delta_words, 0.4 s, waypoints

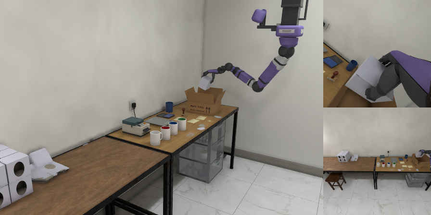R 432 439 2565, -39 89 22, -78 -45 43, 81, tips 15 0 122, 21 100 120, 4 92 122, -12 93 120, -28 93 102. Base. Camera 788, 0 27 96, 100 0 0

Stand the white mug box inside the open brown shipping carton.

R near 1 close 15t498514500i501498500m500495500r500496501l500500500 B499434500
